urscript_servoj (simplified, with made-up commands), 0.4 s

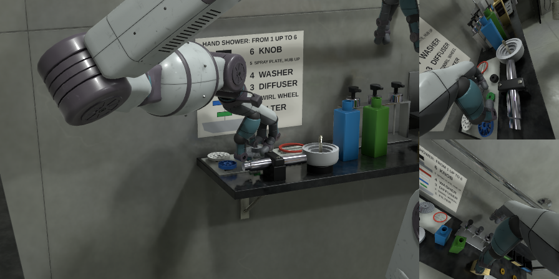R joints 27 56 -18 137 38 -88 46, 528 -279 272, 0 0 -100, 100 0 0, 119, tips 21 -14 152, 30 130 154, 6 130 155. L joints 49 45 -66 108 51 -47 -12, 569 79 23, 11 5 -99, -42 91 0, 18, tips 24 -32 133, 25 -85 135, 8 -54 93. Torso joints 540. Camera -813 755 532, 89 -36 -29, -38 -92 -2
right: servoj([0.4799, 0.9812, -0.3153, 2.3842, 0.6551, -1.5274, 0.8084])
right: rq_move(0)
right: set_thumb([0.021, -0.014, 0.152])
right: set_index([0.030, 0.130, 0.154])
right: set_middle([0.006, 0.130, 0.155])
left: servoj([0.8500, 0.7910, -1.1446, 1.8766, 0.8847, -0.8148, -0.2019])
left: rq_move(217)
left: set_thumb([0.024, -0.032, 0.133])
left: set_index([0.025, -0.085, 0.135])
left: set_middle([0.008, -0.054, 0.093])
set_torso([0.540])

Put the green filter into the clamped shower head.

left: servoj([0.8397, 0.7847, -1.1482, 1.8599, 0.8771, -0.7985, -0.2091])
left: rq_move(220)
left: set_thumb([0.024, -0.034, 0.133])
left: set_index([0.025, -0.083, 0.135])
left: set_middle([0.009, -0.054, 0.093])
